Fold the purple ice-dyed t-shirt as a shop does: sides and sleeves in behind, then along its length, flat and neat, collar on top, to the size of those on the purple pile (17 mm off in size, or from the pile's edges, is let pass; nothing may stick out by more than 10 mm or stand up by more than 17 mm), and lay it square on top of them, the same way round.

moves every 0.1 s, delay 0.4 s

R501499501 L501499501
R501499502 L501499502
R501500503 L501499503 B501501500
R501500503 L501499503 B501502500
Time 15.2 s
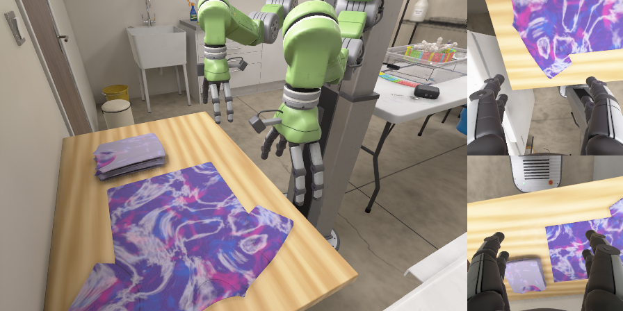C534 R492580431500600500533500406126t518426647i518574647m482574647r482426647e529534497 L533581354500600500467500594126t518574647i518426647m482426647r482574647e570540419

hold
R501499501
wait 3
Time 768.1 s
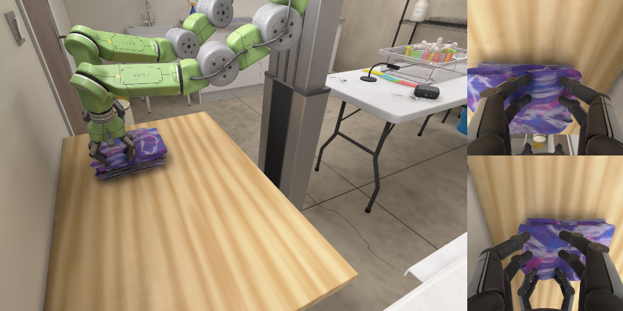C534 R400601441500600500589500546045t518469647i518530647m482530647r482470646e459547490 L415614412491598518411500454045t518530646i518469646m482469646r482531646e495545421

hold
hold
Lt500503501
hold
Lt500504501
hold
hold
hold
Li500501501
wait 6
Lt501504501
hold
hold
hold
Li500501502
R501500500
hold
Lt500503501
Lt499502500
Li500501500
hold
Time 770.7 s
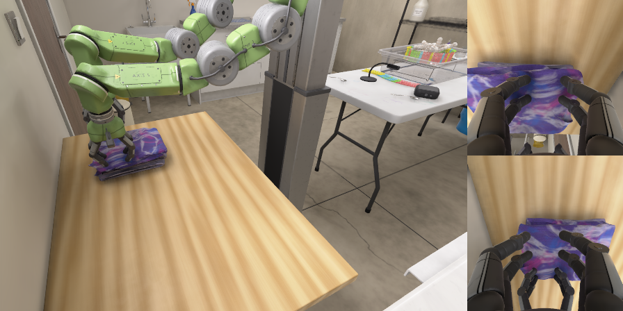C534 R400601441500600500589500546045t518469647i518530647m482530647r482470646e459547490 L414614412491598518411500454047t519532647i518469647m482469646r482531646e494544421

L502502501500500500500
L502499501i500500501
L501497501i500500501
L501495501t500501500i500499500
R501499501 L502493501499500500500
L502492501t500499500
L501492501t500498500
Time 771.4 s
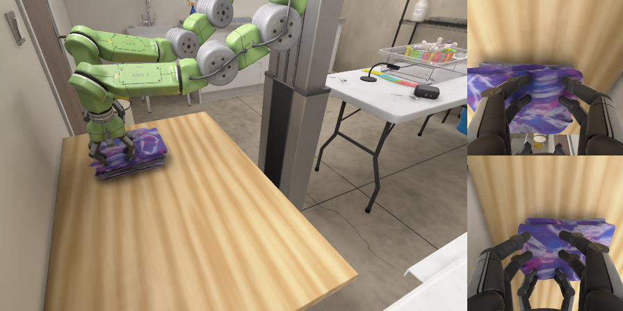C534 R400601441500600500589500546045t518469647i518530647m482530647r482470646e459547490 L415613412492598518411501454047t518532647i518470647m482469646r482531646e494544421

L501492501499500500500t500497500i500506499m500504500r500496500
L500493501498500499500t500493498i500512497m500510498r500490498
L500493501497500499500t500499500i500499500m500500501r500500501
L501492501496500498500
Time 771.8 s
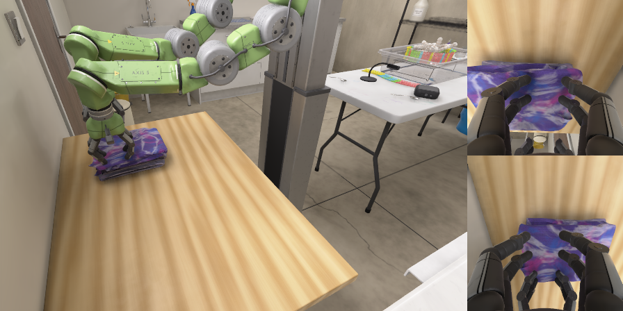C534 R400601441500600500589500546045t518469647i518530647m482530647r482470646e459547490 L415611413492598517411501454048t518533647i518469647m482469646r482531646e495544422

L501491501495500497500m500494501r500505501
L501490501494500497500m500497500
L501490501494500497500i500499500
L501490501494500497500
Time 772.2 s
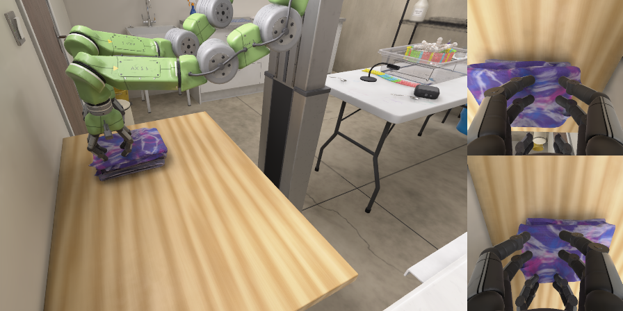C534 R400601441500600500589500546045t518469647i518530647m482530647r482470646e459547490 L415608413493599515411500454035t518528646i518476645m482475645r482526645e494543422

L501491501495500497500
L501492501496500498500
L501494501496500498500
L501496501
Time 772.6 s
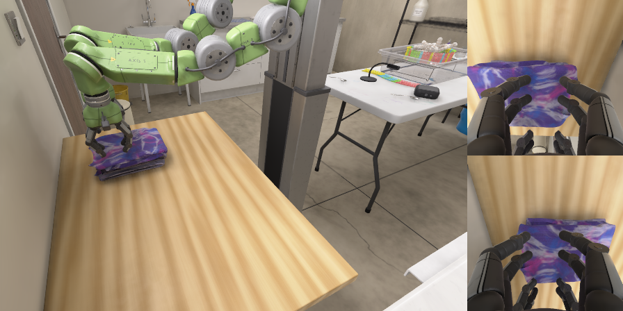C534 R400601441500600500589500546045t518469647i518530647m482530647r482470646e459547490 L415605413497600507411500454045t518530647i518469647m482469647r482530646e493541424

hold
hold
L505499497t500502500i500499500m500499500r500502500
L509499494501500501500t500503500i500498500m500498500r500503500
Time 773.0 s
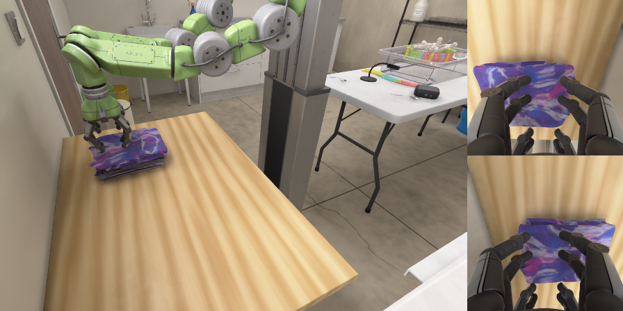C534 R400601441500600500589500546045t518469647i518530647m482530647r482470646e459547490 L415602413500600501411500454045t518530647i518469647m482469647r482531646e491539425

L513500492i500497500
L514500492t500502500m500498500r500502500
L514500492t500503500i500497500m500497500r500503500
L514500492501500500500
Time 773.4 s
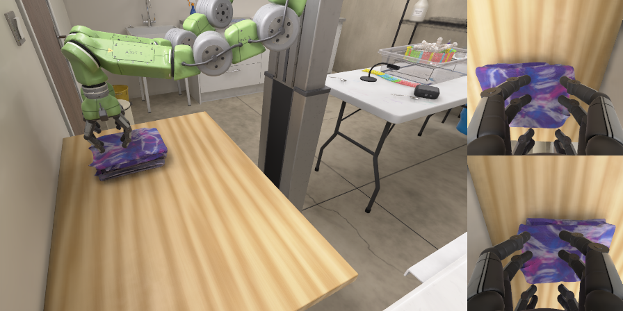C534 R400601441500600500589500546045t518469647i518530647m482530647r482470646e459547490 L416601412501600500411501454046t518531647i518469647m482469647r482531646e491539425

L514501492t500504500i500496500m500496500r500504500
L514502492501500501500t500502500i500497500
L514502492501500501500t500504500i500496500m500496500r500504500
L515503493t500502500
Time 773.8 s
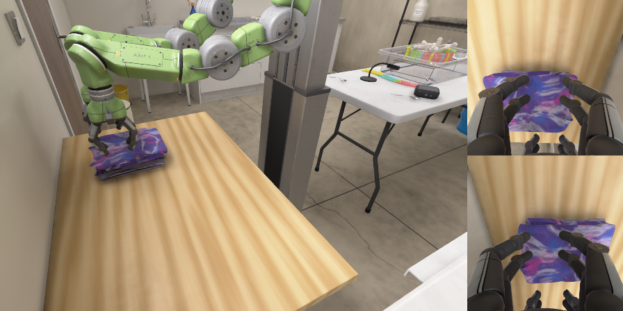C534 R400601441500600500589500546045t518469647i518530647m482530647r482470646e459547490 L421601408500600501411500454052t518534647i518466647m482466647r482534646e496542424

L513503494501500500500t500505500i500495500m500495500r500504500
L512505495501500500500t500502500i500497500m500497500
L511506496501500500500t500505500i500495500m500495500r500505500
L510507497501500501500t500502500i500498500m500498500r500503500
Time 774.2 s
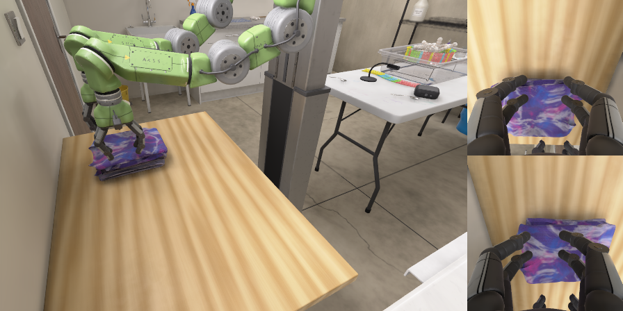C534 R400601441500600500589500546045t518469647i518530647m482530647r482470646e459547490 L426602405499600503411500454059t518538647i518463647m482463647r482538646e502544424

L509508498501500501500t500505500i500495500m500495500r500505500
L508509498t500502500i500497500m500498500r500502500
L507511499501500500500t500505500i500495500m500495500r500505500
L505512500t500502500i500497500m500497500r500502500
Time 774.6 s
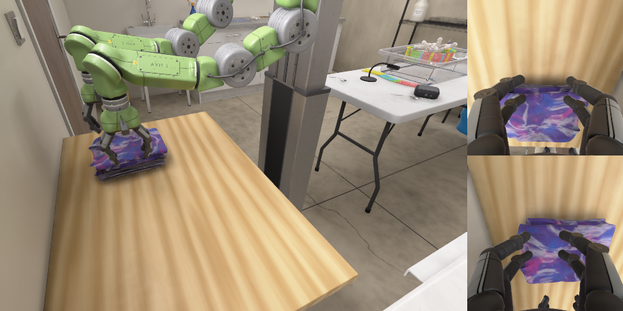C534 R400601441500600500589500546045t518469647i518530647m482530647r482470646e459547490 L431605403498600504411501454068t518542647i518458647m482458647r482542646e506546423

L504512501501500501500t500504500i500496500m500495500r500505500
L503512501501500501500m500497500r500503500
L503512501t500504500i500496500m500496500r500504500
L502511501i500498500m500498500r500502500
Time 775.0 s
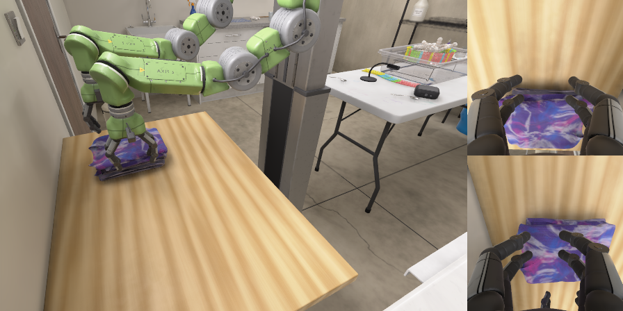C534 R400601441500600500589500546045t518469647i518530647m482530647r482470646e459547490 L434609402498600506411501454076t518546647i518454647m482455647r482546646e509548423

L501511501501500501500t500503500i500497500m500497500r500503500
L500510502
L500505503
L499501504
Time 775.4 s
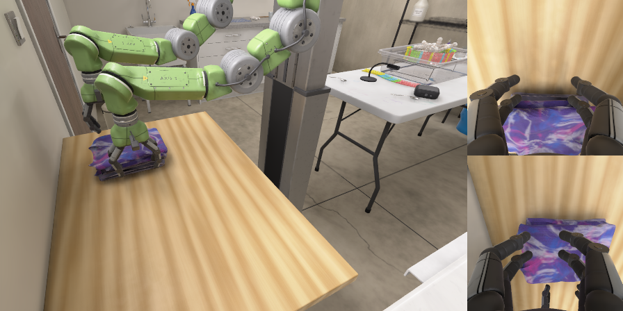C534 R400601441500600500589500546045t518469647i518530647m482530647r482470646e459547490 L435614402497600507411500454083t518550647i518451647m482450647r482549646e510550423

L499499505
L499499505
L499499505
L498499504
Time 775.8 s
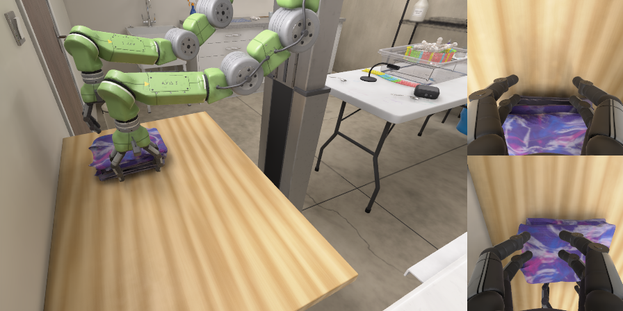C534 R400601441500600500589500546045t518469647i518530647m482530647r482470646e459547490 L435618403496600508411500454087t518552647i518449647m482448647r482551647e510551423

L499500504
L499500504
L499499505
L499499504
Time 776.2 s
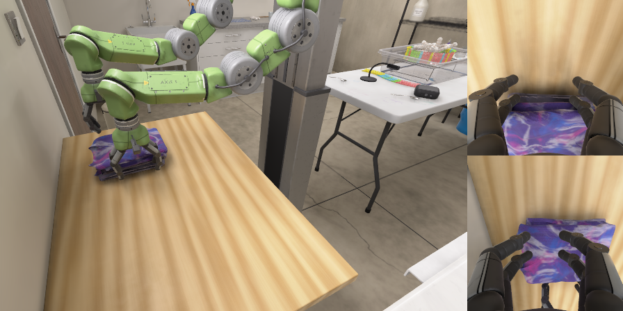C534 R400601441500600500589500546045t518469647i518530647m482530647r482470646e459547490 L434618405496600508411500454087t518552647i518449647m482448647r482552647e510551424

L500499504
L500499503
L499499503
hold
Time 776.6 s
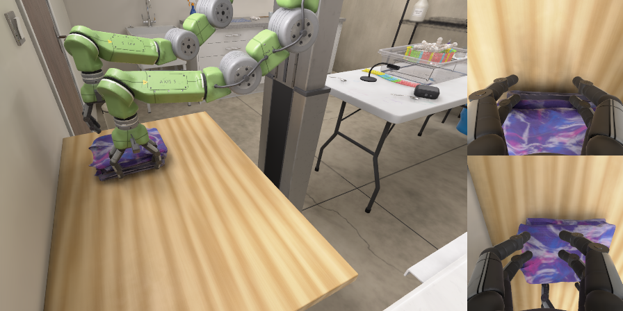C534 R400601441500600500589500546045t518469647i518530647m482530647r482470646e459547490 L433618407496600508411500454087t518552647i518449647m482448647r482552647e509551424

hold
L501499501
hold
hold
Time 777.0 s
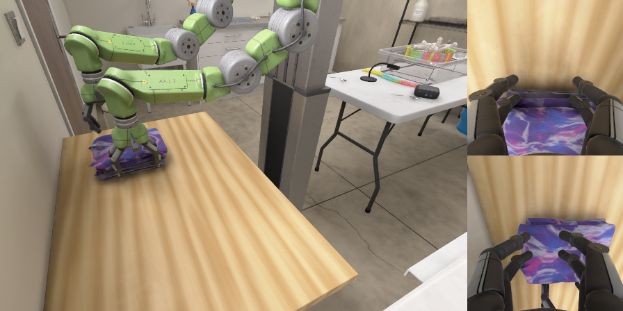C534 R400601441500600500589500546045t518469647i518530647m482530647r482470646e459547490 L432618408496600508411500454087t518552647i518449647m482448647r482552647e509551424

Lr500501500
hold
hold
L500499501
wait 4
R499500505499500499500
R496500510498500499500
R494501513497500499500
R494502514496500498500t500501500i500499500m500499500r500501500
R494503515495500498500
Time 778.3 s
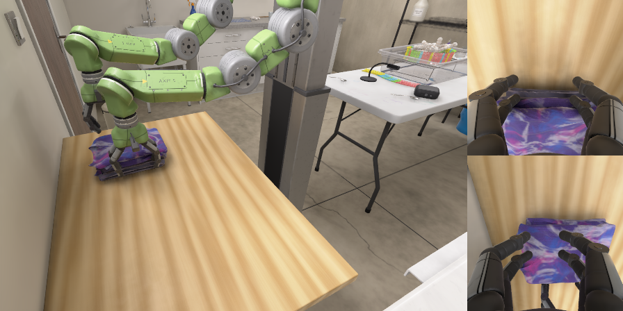C534 R400601441500600500589500546045t518469647i518530647m482530647r482470646e459547490 L432618408496600508411500454087t518552647i518449647m482448647r482552647e509551424

R494503515495500498500 L501500501
R494504515495500498500
R494506514495500497500t500501500i500499500m500499500
R495507512495500497500r500501500
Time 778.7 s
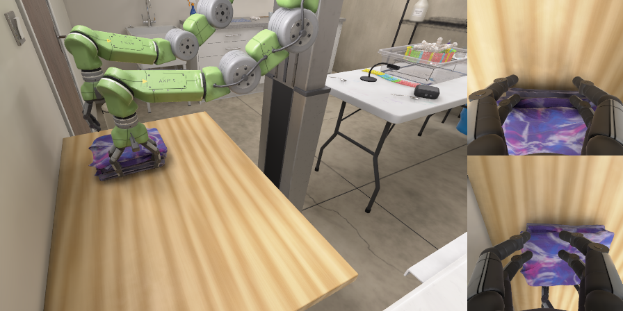C534 R397602445503600495589500546045t518470647i518530647m482530647r482470646e458548493 L432618408496600508411500454087t518552647i518449647m482448647r482552647e509551424

R496507510495500498500
R497508508495500498500t500501500i500499500m500499500
R498509507495500497500t500501500i500499500m500499500r500502500
R498509505495500498500
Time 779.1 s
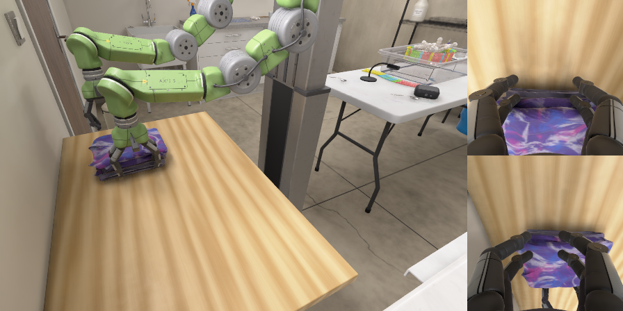C534 R395605451507599488589500546043t518471647i518529647m482529647r482470646e457549498 L432618408496600508411500454087t518552647i518449647m482448647r482552646e509551424

R499509503495500498500t500501500i500499500m500499500
R500510502495500498500
R500509501496500498500
R502509500496501498500
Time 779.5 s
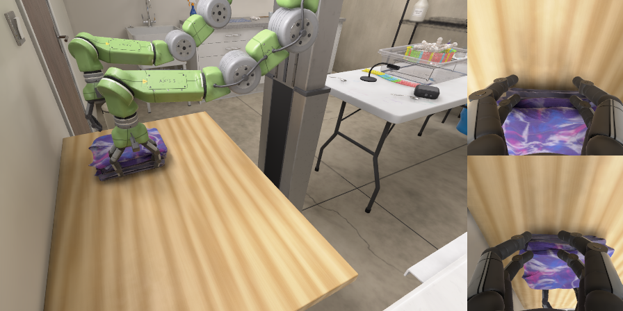C534 R393608454511598481589499546041t518472647i518529647m482528647r482472646e456550501 L432618408496600508411500454087t518552647i518449647m482448647r482552646e509551424

R502507500 Lr500500501
R502505499498500500500
R502503497
R503503496
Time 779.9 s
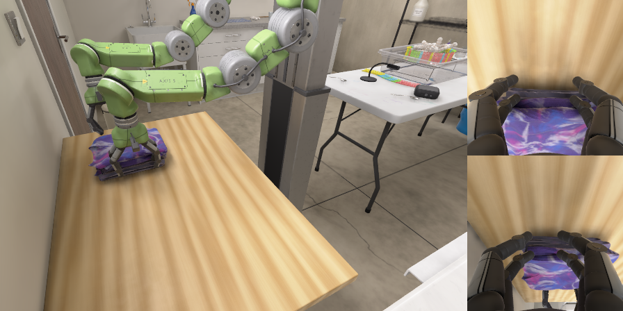C534 R393612454514596475589499546040t518472647i518528647m482528647r482473646e455550502 L432618408496600508411500454087t518552647i518449647m482448647r482552646e509551424

R503502496
R503502496
R503501495 Lr500500499
R504501495
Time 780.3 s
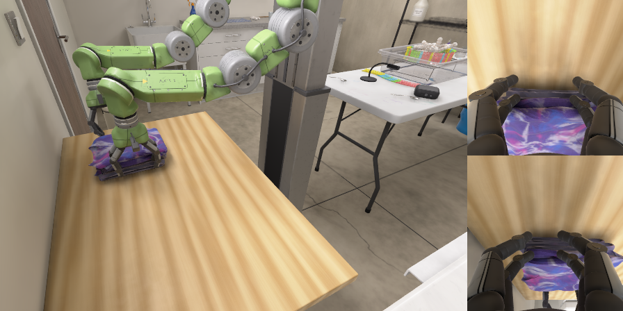C534 R393615453514595472589500546039t518472647i518528647m482528647r482473646e455551503 L432618408496600508411500454087t518552647i518449647m482448647r482552647e509551424

R504501496
R504502496
R503501496
R503501495
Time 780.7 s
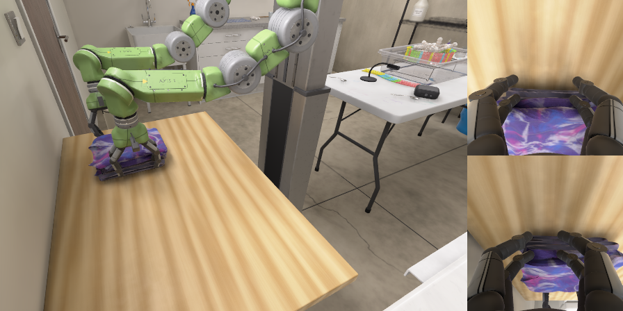C534 R394616451514595472589500546039t518472647i518528647m482528647r482473646e455551502 L432618408496600508411500454087t518552647i518449647m482448647r482552647e509551424

R503501495
R504502496
R503502497
R503502497
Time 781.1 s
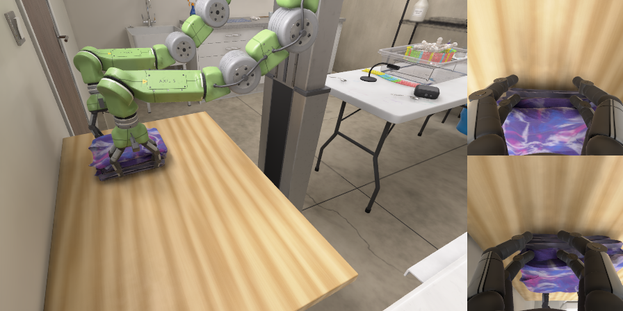C534 R395617449514595472589500546039t518472647i518528647m482528647r482473646e456551501 L432618408496600508411500454087t518552647i518449647m482448647r482552646e509551424

R503503498
R502504498r500499501
R502504499
R502505499
